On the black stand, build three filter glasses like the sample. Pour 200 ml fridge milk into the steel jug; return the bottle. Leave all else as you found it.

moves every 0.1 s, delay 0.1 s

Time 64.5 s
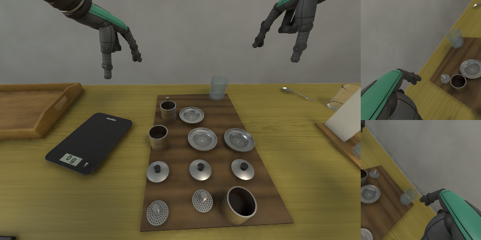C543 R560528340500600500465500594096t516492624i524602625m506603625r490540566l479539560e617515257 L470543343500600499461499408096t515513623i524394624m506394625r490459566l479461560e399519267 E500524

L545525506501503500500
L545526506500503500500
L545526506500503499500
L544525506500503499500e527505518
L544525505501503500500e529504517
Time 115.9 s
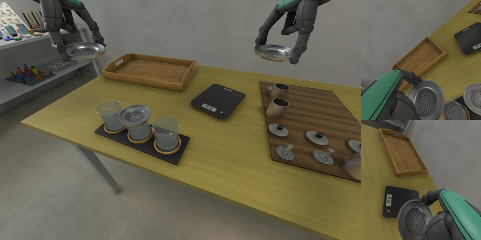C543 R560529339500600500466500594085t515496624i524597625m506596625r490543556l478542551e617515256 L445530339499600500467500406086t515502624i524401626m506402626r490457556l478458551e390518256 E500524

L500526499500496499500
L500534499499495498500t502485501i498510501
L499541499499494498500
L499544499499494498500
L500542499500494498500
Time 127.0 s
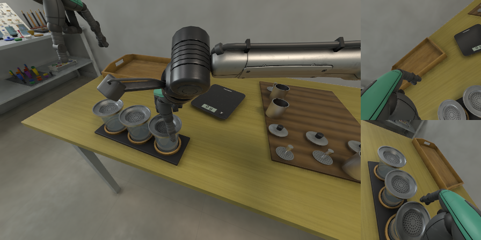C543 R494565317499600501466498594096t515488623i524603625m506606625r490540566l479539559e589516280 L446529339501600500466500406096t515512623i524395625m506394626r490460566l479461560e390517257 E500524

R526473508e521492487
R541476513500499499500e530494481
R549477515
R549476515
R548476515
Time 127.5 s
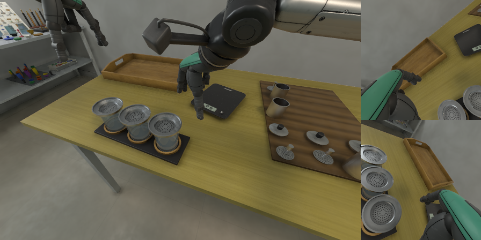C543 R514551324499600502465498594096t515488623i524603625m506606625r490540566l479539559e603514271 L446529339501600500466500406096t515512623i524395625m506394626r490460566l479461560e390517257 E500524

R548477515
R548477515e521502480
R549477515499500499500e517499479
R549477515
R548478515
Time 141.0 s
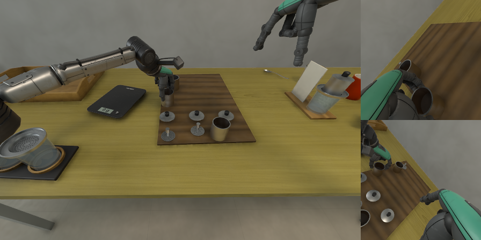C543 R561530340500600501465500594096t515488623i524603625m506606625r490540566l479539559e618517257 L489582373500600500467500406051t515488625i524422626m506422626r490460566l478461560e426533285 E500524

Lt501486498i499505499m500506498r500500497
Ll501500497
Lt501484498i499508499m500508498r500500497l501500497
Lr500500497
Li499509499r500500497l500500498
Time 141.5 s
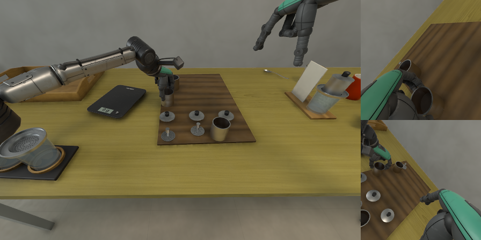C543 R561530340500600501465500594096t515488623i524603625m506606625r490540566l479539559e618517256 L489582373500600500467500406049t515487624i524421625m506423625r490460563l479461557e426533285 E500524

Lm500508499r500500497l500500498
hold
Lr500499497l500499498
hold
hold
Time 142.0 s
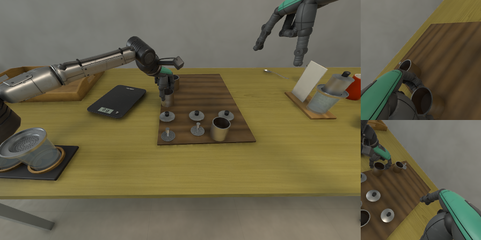C543 R561530340500600501465500594096t515488623i524603625m506606625r490540566l479539559e618517256 L489582373500600500467500406049t515487624i524422625m506423625r490460559l479460553e426533285 E500524

Li499508499r500499498l500499498
hold
Rt500508501i500498500m500497500 L500498499
Rt500510501i500492500m500491500 L500493499t500485498r499498499
Rt500509501i500490500m500488500 L500486500
Rt500506500m500489500 L500477500
Rt500505500i500499499m500495500 L498470497
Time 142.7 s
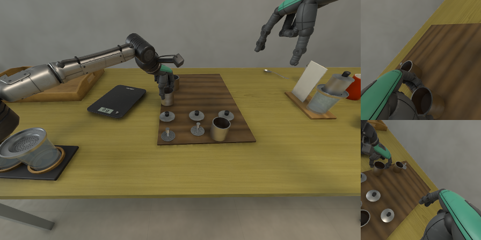C543 R561530340500600500465500594085t515497624i523594626m506598625r490540566l479539559e618517256 L489580373500600500467500406049t515487624i524422625m506423625r490457556l478459551e426532285 E500524

Rm500499500 L490465491
R499501499t500508501i500497500m500497500r500500499l500500499 L480464484e478483490
R495507497t500501500i500498500m500498500r500501500l500499500 L472465478e469483485
R490515495 L468467475
R484527492r500500501l500500501 L466469473
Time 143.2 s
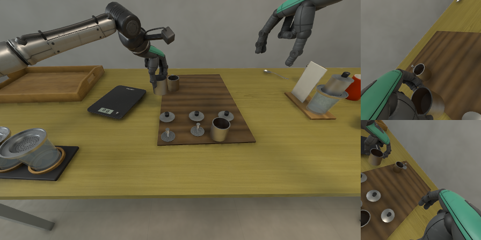C543 R560532339500600501465500594072t515504625i524591625m506591625r490540566l479539559e618518256 L480561366500600501467501406049t515487624i524422625m506423625r490457556l478459551e413524279 E500524

R479534491 L466468473
R475539488 L466469473
R474541487e502509500 L465468473
R474542487e500508502 L465468473499501500500
R474541488e499509504 L466468473
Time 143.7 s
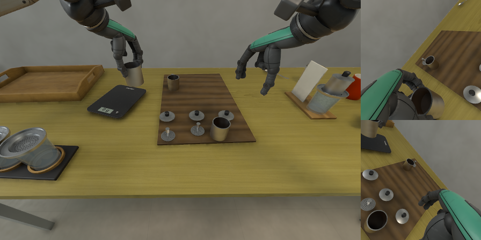C543 R548551333500600501465500594074t515502624i524591625m506591625r490540566l478539560e619523256 L462544352500600501467501406049t515487624i524422625m506423625r490457556l478459551e398520267 E500524

R475540489e497508506 L468470474
R477537489 L470473477
R483528491 L477478482
R489519495 L484486488
R494508498 L493493494
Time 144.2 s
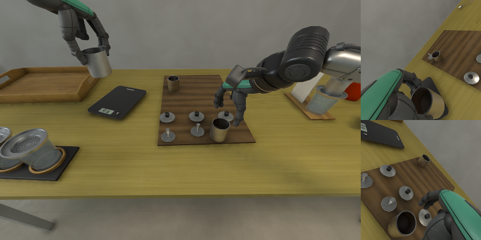C543 R537571328500600500465500594074t515502624i524591625m506591625r490540566l478539560e618528260 L447531341500600500466500406049t515487624i524422625m506423625r490457556l478459551e390519258 E500524

R498502499 L498497498
L500499499
hold
hold
R501501500
R501506500
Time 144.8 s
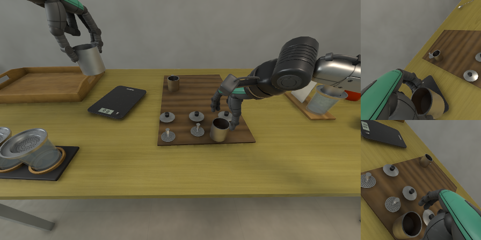C543 R536572328500600501465500594074t515502624i524591625m506591625r490540566l478539560e617528260 L446530340500600500466500406049t515487624i524422625m506423625r490457556l478459551e390518257 E500524

R502512501
R501516501
R501517500
R500516500
R500514500
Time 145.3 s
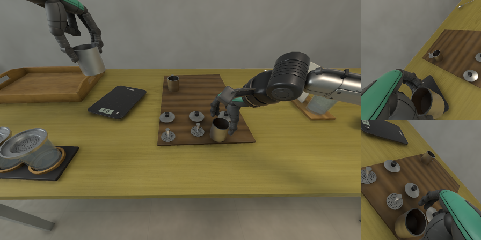C543 R536579328500600500465500594074t515502624i524591625m506591625r490540566l478539560e618531260 L446530340500600500466500406049t515487624i524422625m506423625r490457556l478459551e390518257 E500524

hold
R500502499
hold
Lt502485499m500508498
R500500500t500504500i500497500m500497500
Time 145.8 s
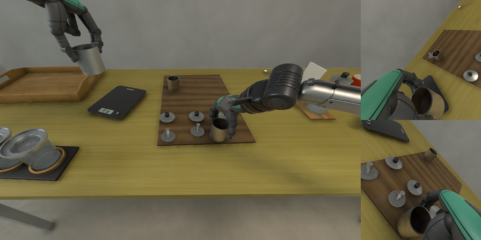C543 R536582328500600501465500594074t515502624i524591625m506591625r490540566l478539560e618532260 L446530340500600500466500406049t515487624i524422625m506423625r490457556l478459551e390518257 E500524

Rt500510500i500492500m500492500
Rt500513500i500488500m500488500
Rt500513500i500488500m500488500
Rt500501500i500497500m500496500
Rt500504500i500499500r500500499l501500499
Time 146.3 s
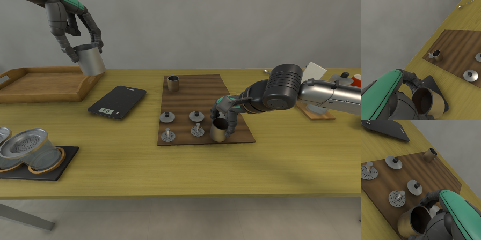C543 R536582329500600500465500594051t515514624i524580626m506579625r490540566l478539560e618532260 L446530340500600500466500406049t516487625i524422625m506424625r490457556l478459551e390518257 E500524

Rt501510499i500497499m500499499r500500497l501500497
Rt501515498i499494499m500496498
Rt501513499m500495499r500500497 Lt500484498
Rt501514498i499490499m500492499r500500497l501500497
hold
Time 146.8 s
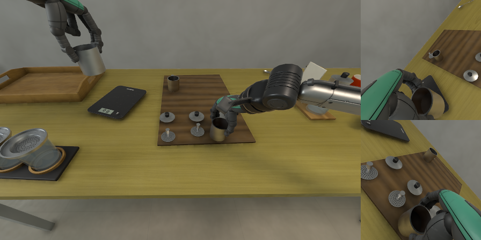C543 R536582328500600500465500594049t515516624i523581625m506579625r490540563l479539557e618532260 L446530340500600500466500406049t516487625i524422625m506424625r490457556l478459551e390518257 E500524

Rm500493499r500500497
Rr500500497l500500498
R500498500
R500493500r500501497l500500498
R500486500
R501478500e501491499
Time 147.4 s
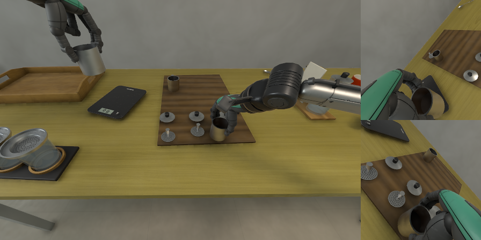C543 R536581329500600500465500594049t515516624i524580625m506579625r490540559l479539553e618532260 L446530340500600500466500406049t515487625i524422625m506424625r490457556l478459551e390518257 E500524

R503470501t500514498r500501499l500501499e501487498
R511462505499500500500
R520455509
R526454511r499501499l500501499
R527454512
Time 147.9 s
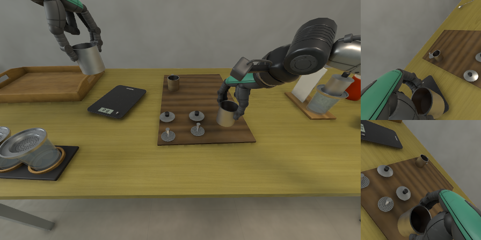C543 R542562331500600500465500594049t515516624i524580625m506579625r490541557l479540552e619525257 L446530339500600500466500406049t515487625i524422625m506424625r490457556l478459551e390518257 E500524

R527454512
R526454512t501514498r500502499l500501499e500487497
R525456512e498486499
R524459511e496488502
R519467508500500500500e495491503
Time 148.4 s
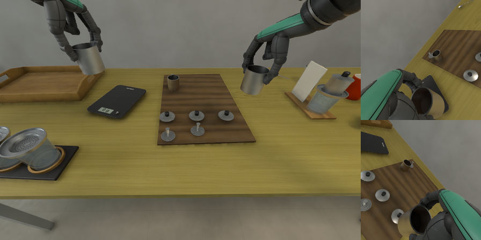C543 R556538338500600500465500594049t515516624i524580625m506579625r490543556l478542550e618519256 L446530339500600500466500406049t515487625i524422625m506424625r490457556l478459551e390518257 E500524

R513477506e497493501
R506488503500500500500
R502496501
hold
hold
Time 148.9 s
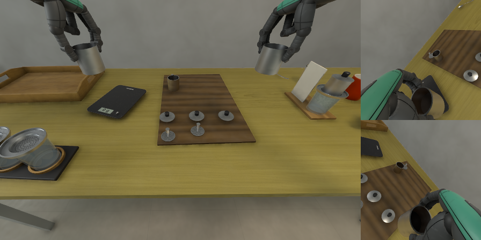C543 R561530340500600500465500594049t515516624i524580625m506579625r490543556l478542550e617517257 L446530339500600500466500406049t515487625i524422625m506424625r490457556l478459551e390518257 E500524

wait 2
B499504500
B497512500
B496521500
B494529499
B492536499
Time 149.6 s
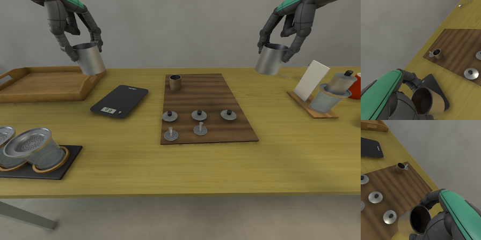C543 R561530340499600500465500594049t515516624i524580625m506579625r490543556l478542550e615517257 L446530339500600500466500406049t515487625i524422625m506424625r490457556l478459551e388518257 E500524

B490543499
B490548500
B489553499
B488557499
B487559499
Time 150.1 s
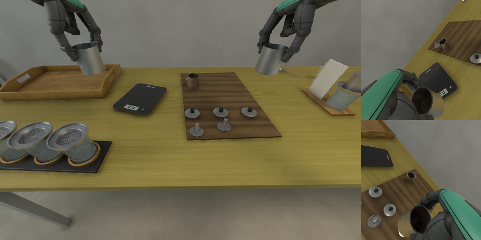C543 R561530340500600500465500594049t515516624i524580625m506579625r490543556l478542550e614517256 L446530339500600500466500406049t515487625i524422625m506424625r490457556l478459551e387518256 E500524

B487560499
B487560499
B487558499
B488555499
B489551499
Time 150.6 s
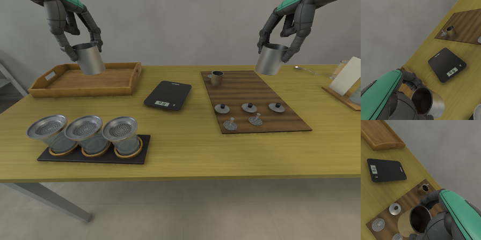C543 R561530340500600500465500594049t515516624i524580625m506579625r490543556l478542550e615517256 L446530339500600500466500406049t515487625i524422625m506424625r490457556l478459551e388518257 E500524

B490547500
Rt502514498 B491541500
B493533499
B494525499
B496517500
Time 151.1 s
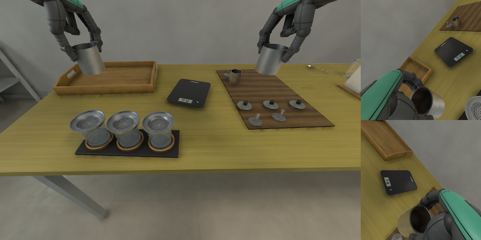C543 R561529340500600500465500594049t516515624i524580625m506578625r490543556l478542550e617517257 L446530339500600500466500406049t515487625i524422625m506424625r490457556l478459551e390518257 E500524

B498509500
hold
hold
hold
hold
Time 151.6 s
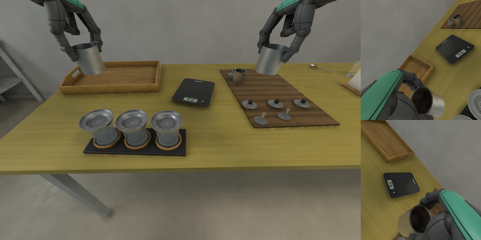C543 R561530340500600499465500594049t516515624i524580625m506578625r490543556l478542550e617517257 L446530339500600500466500406049t515487625i524422625m506424625r490457556l478459551e390518257 E500524

hold
hold
hold
L501500499t499484498
L505504496
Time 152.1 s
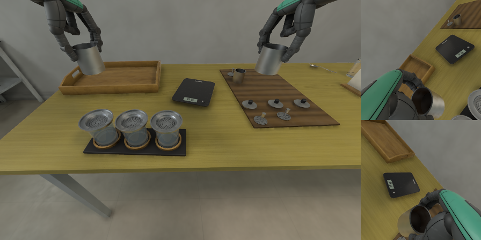C543 R561530340500600500465500594049t516515624i524580625m506578625r490543556l478542550e617517257 L446530339500600500466500406049t515487625i524422625m506424625r490457556l478459551e390518257 E500524

L509510492
L516517487
L522523483501499501500t501485498
L526528480
L528529479
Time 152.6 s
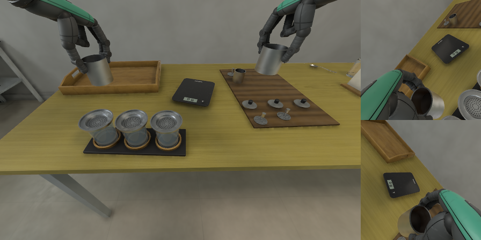C543 R561530340500600500465500594049t516515624i524580625m506578625r490543556l478542550e617517257 L453537334499600500467500406049t514487625i524422625m506424625r490457556l478459551e389521256 E500524

L527528479500500500500
Rt500515498 L525526480
L519520485500499501500t502484498i499507500
L513513490e500499501
L507507495500500500500
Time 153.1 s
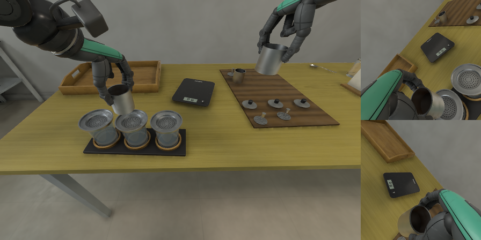C543 R561530340500600500465500594049t515515624i524580625m506578625r490543556l478542550e617517257 L466552324498600501468500405049t514487625i524422625m506424625r490457556l478459551e389524256 E500524

hold
hold
hold
hold
hold
L500505499500500498500
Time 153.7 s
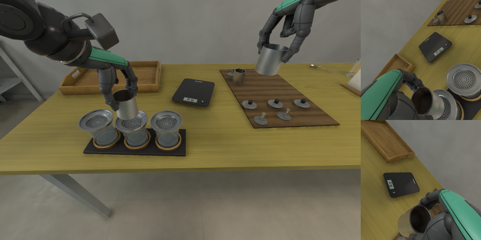C543 R561530340500600500465500594049t515515624i524580625m506578625r490543556l478542550e617517257 L467553323498600501468500405049t515487625i524422626m506424625r490457556l478459551e389523256 E500524

L500510498500500496500
L500512499
L500510499500500498500
L501509499
L500508500
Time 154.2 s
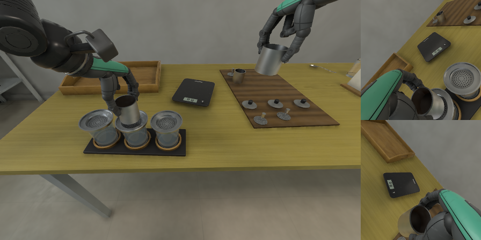C543 R561530340500600500465500594049t515515624i524580625m506578625r490543556l478542550e617517257 L468558322503600501468502405049t515487625i524422626m506424625r490457556l478459551e387526254 E500524

L500508500
L500508500
L500505500
Lt502484498
hold
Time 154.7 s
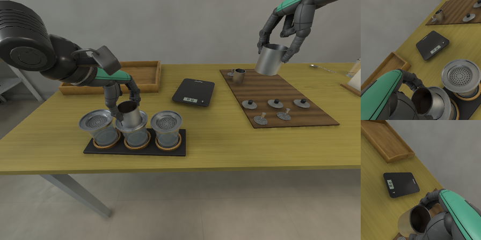C543 R561530340500600500465500594049t515515624i524580625m506578625r490543556l478542550e617517257 L468562322503600501468502405049t515487625i524422626m506424625r490457556l478459551e387527254 E500524

hold
L500500499t501492499i500504499m500504499
Lt499500500i500501500m500501500
Lt500501500i500499500m500499500
Lt500501500i500498500m500498500
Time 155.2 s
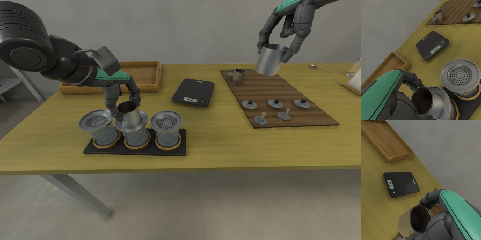C543 R561530340500600500465500594049t515515624i524580625m506578625r490543556l478542550e617517257 L468562322503600501468502405051t515489624i524422626m506423625r490457556l478459551e387527254 E500524

Lt500502500i500497500m500497500
Lt500503500i500497500m500497500
Lt500507500i500492500m500491500r500501504l500500502
Lt500509500i500490500m500488500l500501503
Lt500506500r500502507l501503504
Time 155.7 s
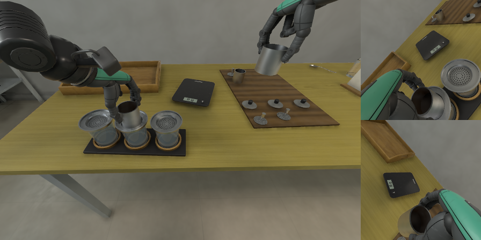C543 R561530340500600500465500594049t515515624i524580625m506578625r490543556l478542550e617517257 L468562322503600501468502405067t515495625i524413626m506414626r490458559l478459553e387528254 E500524

Ll501502505
Lr500499503l500500503
Lr500500502l500500503
R496501498 L500496500r500500502
R488503496500499500500 L500491500l501500502
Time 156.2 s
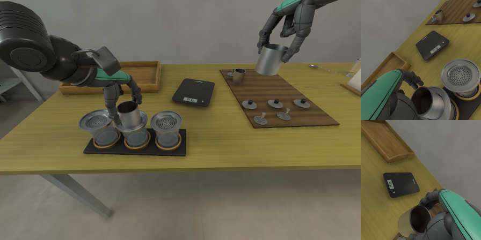C543 R560530340500600500465500594049t515515624i524580625m506578625r490543556l478542550e617517257 L468561322503600501468502405074t515498624i524409626m506409625r490459564l478461558e387527254 E500524

R477507494500498500500 L500484499
R466511491500497500500 L499477499r500501501l501500501
R457514488501496500500 L494471505
R454515487501496500500 L485467512499501501500e502489501
R452516487500496500500e487495514 L476465519e502488500
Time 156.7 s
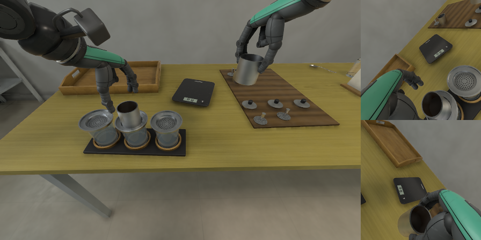C543 R542536335500600500460500592049t515515624i524580625m506578625r490543556l478542550e614517262 L465549325502600500467501406074t515498625i524409626m506408625r490460566l479461559e388523255 E500524

R452516487500497500500 L472467523500501501500
R452515487501497500500 L470468524
R452516487500496500500 L471471524500501501500
R452516487500496500500 L476475521
R452516487500496500500e474495519 L483482515500500501500
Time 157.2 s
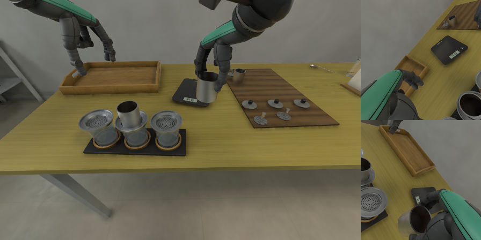C543 R516545328501600500454500589049t515515624i524580625m506578625r490543556l478542550e604516271 L450533337501600500466500406074t515498625i524409626m506408625r490460566l479461559e390520257 E500524

R454515487501496500500e474495517 L489488508
R456514487501496500500e472497517
R462512489501497500500e475498514 L499498500
R472509493500498500500
R483504496
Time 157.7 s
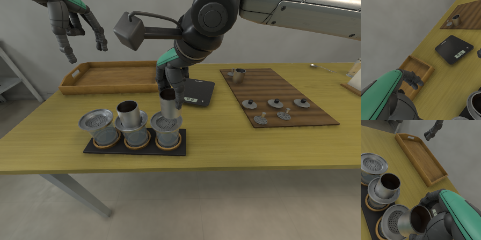C543 R495552322501600501449500586049t515515624i524580625m506578625r490543556l478542550e590514279 L447530340500600500466500406074t515498625i524409626m506408625r490460566l479461559e391519258 E500524

hold
hold
hold
hold
R501505499
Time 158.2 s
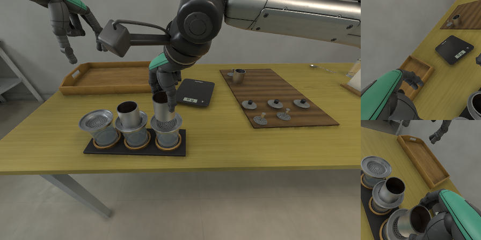C543 R493553322501600501449499586049t515515624i524580625m506578625r490543556l478542550e589514280 L447530340500600500466500406074t515498625i524409626m506408625r490460566l479461559e391519258 E500524

R501510499
R502512500
R501510500
R500509500
R500508499
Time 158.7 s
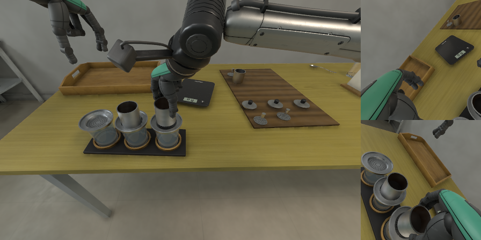C543 R494559322501600501449499586049t515515624i524580625m506578625r490543556l478542550e590517280 L447530340500600500466500406074t515498625i524409626m506408625r490460566l479461559e391519258 E500524

R500508500
R500507500
R500505500
hold
hold
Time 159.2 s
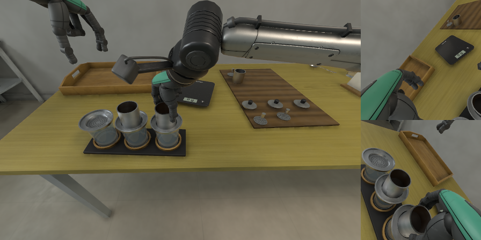C543 R494562322501600501449499586049t515515624i524580625m506578625r490543556l478542550e590518281 L447530340500600500466500406074t515498625i524409626m506408625r490460566l479461559e391519258 E500524

Rt501511499i499494500m500496500
Rt500504500i500498500m500499500
Rt500499500i500501500m500501500
Rt500499500i500501500
Rt500498500i500502500m500502500
Rt500498500i500502500m500502500
Rt500493500i500505500m500506500r500499501l500499501
Rt500489500i500510500m500510500r500499502l501497503
Ri500508500m500509500r500498506l500499504
Rr500499504l501498504
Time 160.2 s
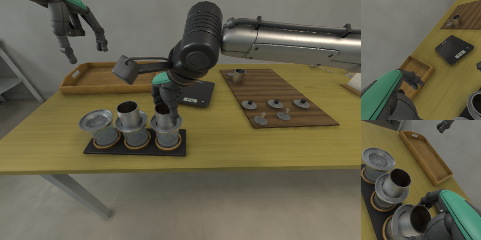C543 R494562322501600501449499586068t515506625i524589625m506588625r490542557l478540552e590518281 L447530340500600500466500406074t515498625i524409626m506408625r490460566l479461559e391519258 E500524

Rr500498507l501499505
Rl501499504
R500498499r500499505l500500503
R500493499r500500502l500500502
R500487500
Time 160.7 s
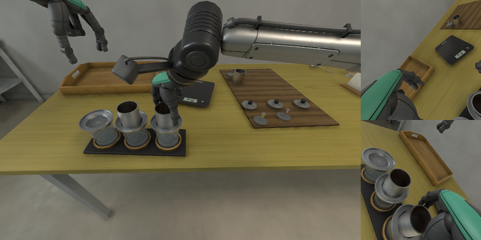C543 R494561322501600501449500586075t515502624i524591625m506591625r490540565l479539558e590518280 L447530340500600500466500406074t515498625i524409626m506408625r490460566l479461559e391519258 E500524

R501478500e500488497
R506472501
R521473505500501500500
R538477509500503500500
R548481511500504500500
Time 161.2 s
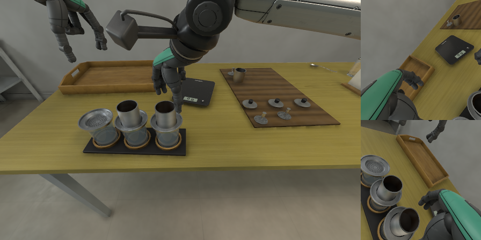C543 R500549323501600501449499586075t515502624i524592625m506591625r490540566l479539559e596514276 L447530340500600500466500406074t515498625i524409626m506408625r490460566l479461559e391518258 E500524

R551483512500504500500e531501479
R551485513500504500500e527501479
R550485513499504500500e526503479
R550484513499504500500e523504480
R551484513500504500500e520504481
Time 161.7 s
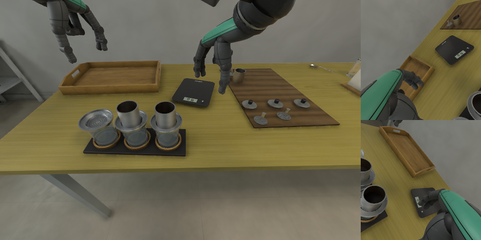C543 R527541330500600501456499590075t515502624i524592625m506591625r490540566l479539559e610516265 L447530340500600500466500406074t515498625i524409626m506408625r490460566l479461559e391519258 E500524

R551484513500504500500e516504482
R550485512500505500500e514503484
R549485512500504500500e511502486
R546485511500504500500
R536489509
